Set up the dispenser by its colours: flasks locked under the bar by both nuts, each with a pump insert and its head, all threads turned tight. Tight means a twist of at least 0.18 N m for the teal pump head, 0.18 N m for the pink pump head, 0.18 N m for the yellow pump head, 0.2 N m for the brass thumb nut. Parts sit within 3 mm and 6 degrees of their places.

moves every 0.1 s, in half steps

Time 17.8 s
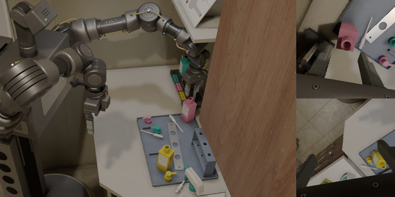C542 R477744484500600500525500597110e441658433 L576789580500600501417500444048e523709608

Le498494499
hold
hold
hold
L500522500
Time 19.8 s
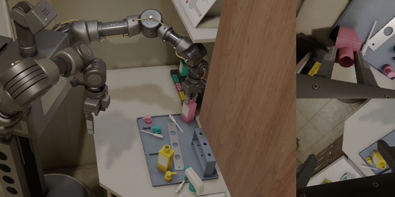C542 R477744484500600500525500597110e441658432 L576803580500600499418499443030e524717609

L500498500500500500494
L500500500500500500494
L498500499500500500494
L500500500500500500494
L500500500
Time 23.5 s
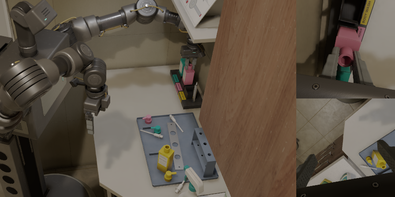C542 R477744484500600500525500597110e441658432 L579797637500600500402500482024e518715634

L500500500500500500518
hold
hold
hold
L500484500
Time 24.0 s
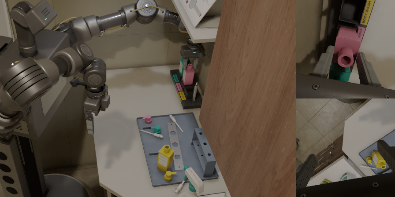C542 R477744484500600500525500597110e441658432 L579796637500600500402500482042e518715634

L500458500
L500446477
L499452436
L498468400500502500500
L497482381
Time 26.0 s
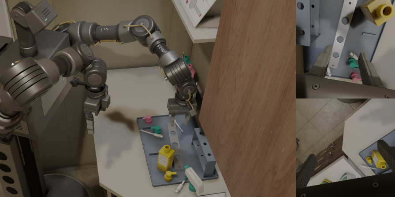C542 R477744485500600500525500597110e440658433 L556787523500600500401500486048e518704573

L444510388
L447510402
L459514426
L476512455
L490506482
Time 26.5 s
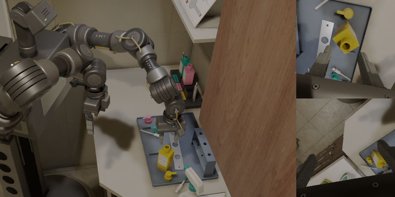C542 R477744484500600500525500597110e440658433 L546790504500600501401500487048e511707554

hold
hold
L500498500
L500512500
L499534502500502500500
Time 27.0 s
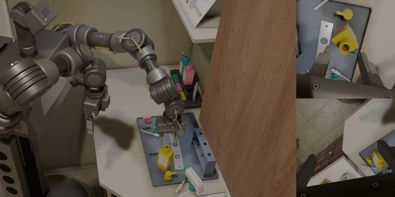C542 R477744484500600500525500597110e440658433 L545791503500600500401500487048e511708554

L500548504
L501548503
L502542501
L500530500
L500518500
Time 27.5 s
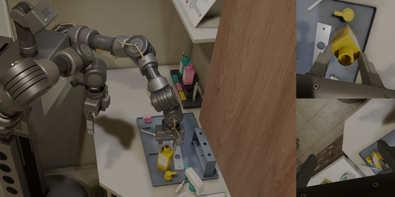C542 R477744484500600500525500597110e440658433 L545802504500600500401500488048e513715554

hold
hold
L499500502500500500494
hold
hold
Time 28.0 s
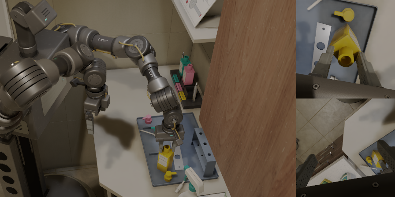C542 R477744484500600500525500597110e440658433 L545803504500600500401500488042e513716555

L500500500500500500494
hold
L500500500500500500494
hold
L498500499500500500494
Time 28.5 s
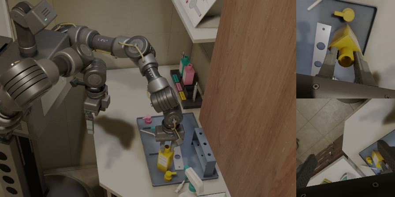C542 R477744484500600500525500597110e440658433 L545803504500600500401500488025e513716554

hold
L500498500500500500494
hold
L500500500500500500494
hold
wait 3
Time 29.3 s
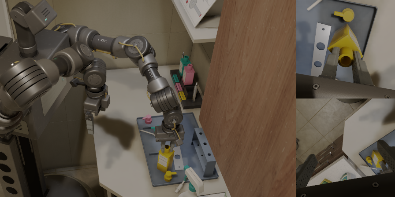C542 R477744484500600500525500597110e440658433 L545803504500600500401500488024e513716554

L503472514500502500500
L509446531500504500500
L519436565499508502500e516442566
L526440596499514502500e521440592
L530450617500516500500e520446609
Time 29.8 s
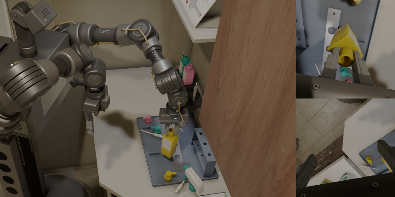C542 R477744484500600500525500597110e441658432 L550790519500600500400500495024e516705567

L525464623500518500500e518458609
L514478626500520500500e512466618
L504488627500520500500
L495498628502520501500
L490504628502520501500
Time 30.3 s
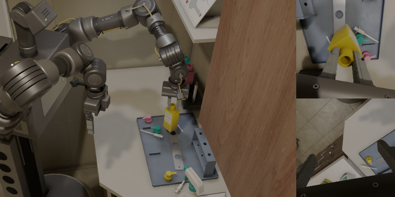C542 R477744484500600500525500597110e440658432 L552786553500600500401500514024e519697599

L487508628502520501500
L487508628500520500500e481492612
L495506628500522500500e473492605
L507502626500524500500e472500595
L528496620502524501500e478514578
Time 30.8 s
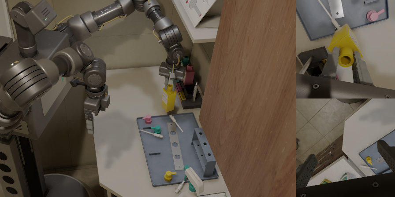C542 R477744485500600500525500597110e441658432 L551788584500600499405500532024e514696629

L548490616502526501500e483514558
L567488604503526499500e492508525
L585484594501524498500e503502495
L596484580501524498500e521516466
L598490569501522498500e535528442
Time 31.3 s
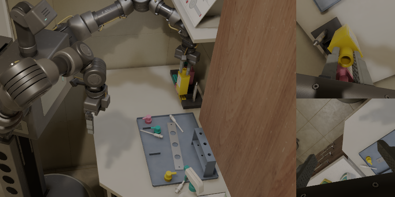C542 R477744485500600500525500597110e440658433 L572784613500600499416500554024e513699633

L582502550501518498500
L562508533501512498500
L533508515
L511502502501502498500
hold
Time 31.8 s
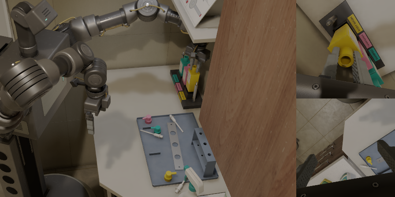C542 R477744484500600500525500597110e440658433 L583785619500600500420500560024e519706622

hold
hold
hold
L501500498
hold
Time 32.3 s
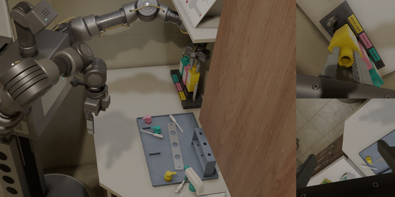C542 R477744484500600500525500597110e440658433 L583785619500600500420500560024e519706622

hold
hold
hold
L503506499500502500500
L503516499
L502530501e507528504
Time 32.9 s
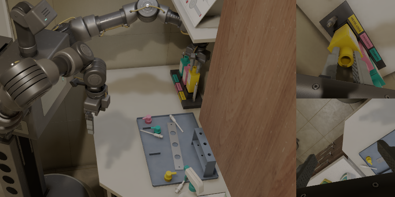C542 R477744484500600500525500597110e440658433 L583787619500600500421500561024e520707621

L499542502
L499550502
L500562500
L506564501
L511562497
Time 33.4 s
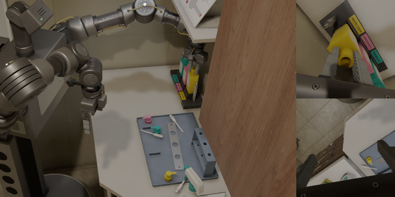C542 R475743484501600500525500597110e441658433 L582789619504600499420504560024e520710625

R520504503
hold
R517504503 L515512502499500502500 B500500500
hold
hold
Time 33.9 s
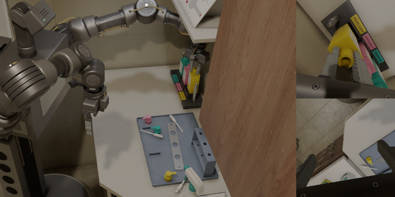C542 R476744484501600500525500597110e441658432 L583789619504600499420504560024e520709624

R502498501
L498514503
L498512503
L500512504
L501508503
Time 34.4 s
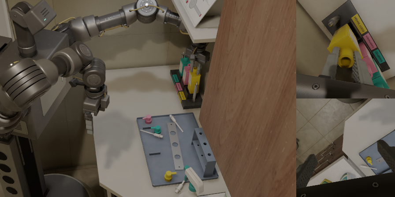C542 R477744485500600500525500597110e441658433 L584789619504600498420504560024e520709625

L502508501
L500504500
hold
L499502502
L499498502502500501500
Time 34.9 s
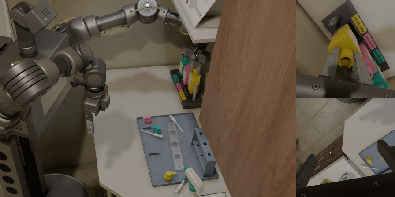C542 R477744485500600500525500597110e441658433 L584789619503600498420503560024e520709624

L499492502502500504500
L497488501502502504500
L493488500502502504500
L493490500
L495494501
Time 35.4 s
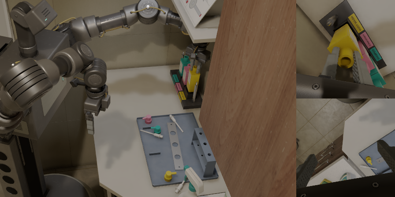C542 R477744485500600500525500597110e441658433 L583787619500600500421500561024e520708621

hold
hold
hold
hold
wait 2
L499500502
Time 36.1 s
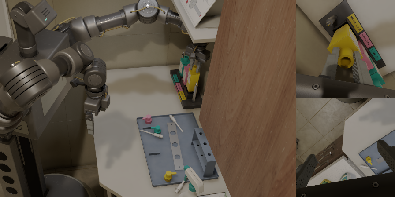C542 R477744485500600500525500597110e441658433 L583786620500600500421500561024e520708622

hold
hold
L498498499
L498500499
L499506497500496500500
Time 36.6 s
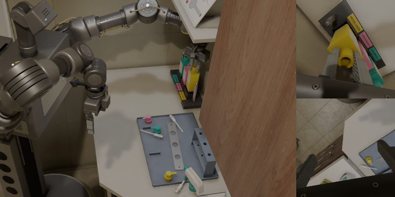C542 R477744485500600500525500597110e441658433 L583787620500600500421500561024e520708622

L500512496499494502500
L501512498
L500512500500498500500
L498512499
L498514499
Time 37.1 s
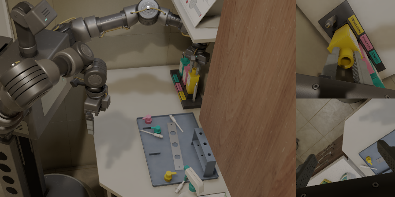C542 R477744485500600500525500597110e441658433 L583790619500600500419500559024e520710622

L500522500
L500532500
L500534500
L498528499
L498514499
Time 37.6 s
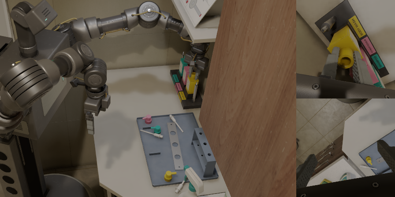C542 R477744485500600500525500597110e441658433 L583797619500600500419500558024e521714623

hold
hold
hold
L499500502500500500518
hold
hold
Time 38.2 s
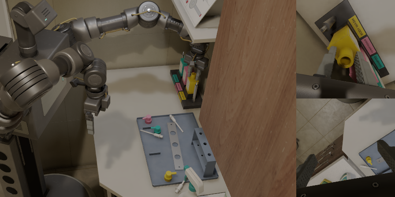C542 R477744485500600500525500597110e441658433 L583797619500600500419500558041e521714624

hold
L501492498
L501466498
L496442491500498500500
L488428467500492500500
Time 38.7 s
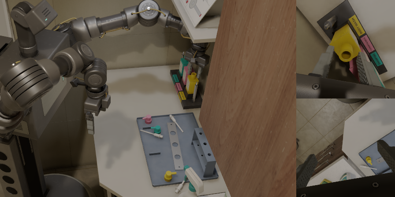C542 R477744485500600500525500597110e441658433 L583791619500600500419500558042e521711623

L480438436500486500505
L474470404500478500500
L469508385500472500510
L468532380499472502500e509506473
L468544384499472502504e512504458
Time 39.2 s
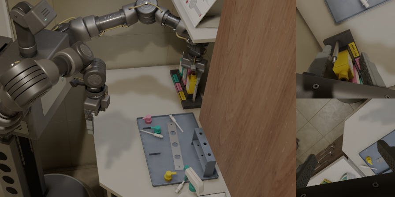C542 R477744485500600500525500597110e441658433 L577785597501600500410500543052e520706619

L467550386500472500500
L466552388500472500504
L467554389500474500500
L469560390499474502500
L471562391497474501500
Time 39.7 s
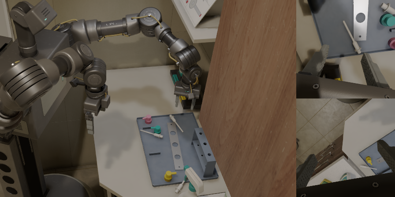C542 R477744485500600500525500597110e441658433 L568799567500600501402500519060e524714604

L471562393498474499500
L469562394500474500500
L471558402500476500503e497544416
L478548421500482500500e493534428
L484534446500488500500
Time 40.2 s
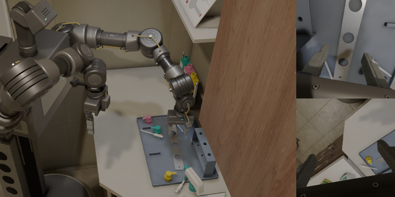C542 R477744484500600500525500597110e441658433 L560816538499600500400499495063e525726583

L492518474500494500500
L499504495498498499500
L501498503
hold
hold
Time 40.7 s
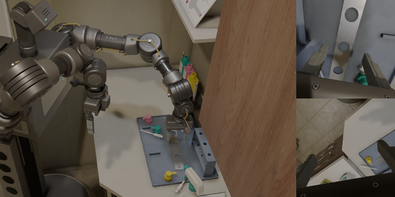C542 R477744485500600500525500597110e441658433 L559819534500600500400500492063e524728580

hold
L500524500
L502546501
L502554501
L502546501
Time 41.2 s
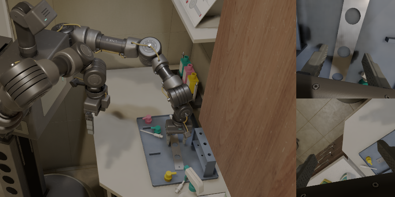C542 R477744485500600500525500597110e441658433 L559826534499600500400499492063e524734579

L500536500
L498524499
L498512499
hold
hold
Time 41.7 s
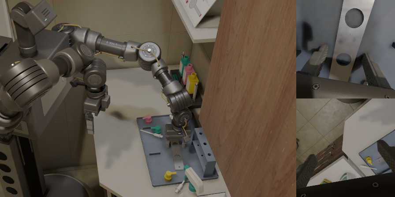C542 R477744485500600500525500597110e441658433 L559832534500600500400500492063e524738578

L500500500500498500460
L500500500500498500460
L500500500500500500460
L500498500500502500460
L499500502500500500460
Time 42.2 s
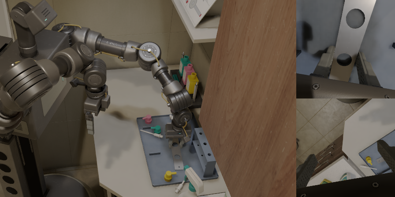C542 R477744485500600500525500597110e441658433 L559832534499600500400499492040e524738578

hold
hold
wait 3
L500498500
L498496499
L488496493
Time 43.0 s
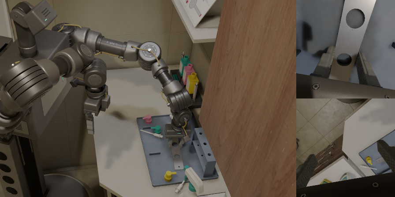C542 R477744485500600500525500597110e441658433 L559832534500600500400500491040e524738578

L480494487
L483472490
L495444501
L506422529501500498500
L513416559500498496500e509436566
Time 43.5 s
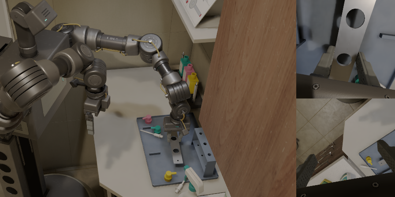C542 R477744484500600500525500597110e441658433 L557819536501600500400501491040e525731582

L518422586501498494500e506432590
L523430605501498491500e499426598
L524438613502496489500e492436601
L524440613504496490500e486450599
L525446616504496490500e482460595
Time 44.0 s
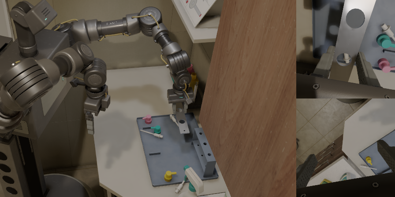C542 R477744485500600500525500597110e441658432 L563803562509600502401509488040e524714608

L525450616502498492500
L526452619501496491500
L528456620502496489500
L528458623502496489500
L526460622502496489500e463484580
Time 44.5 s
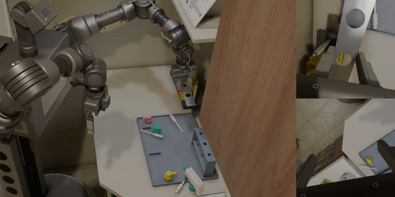C542 R477744485500600500525500597110e441658432 L571790597519598503403519485040e516707633

L525464623503496488500e458482577
L526468622503498488500
L528476623502496489500
L526488619502496489500
L520508594502498492500
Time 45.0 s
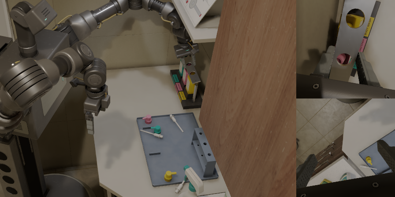C542 R477744485500600500525500597110e441658432 L577784629528596505406529483040e506707652

L513522559501498494500
L506518525
L501506505
L499498497
hold
